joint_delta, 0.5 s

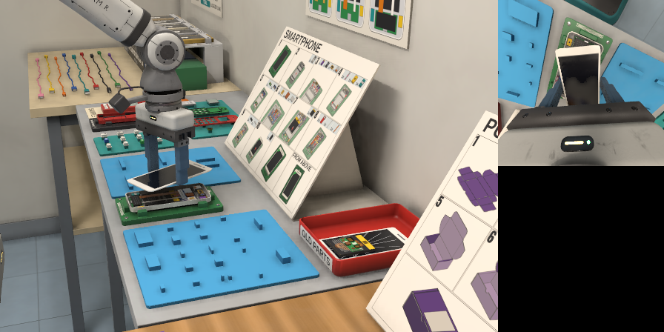R joints -7 11 119 -1 50 -21, 480 49 63, 0 -1 -100, -47 88 -1, 72. Torso joints 340. Base. Camera 309 -1012 492, 27 89 -37, 96 -30 0

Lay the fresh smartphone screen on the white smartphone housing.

R522497517502488717493 B500500500
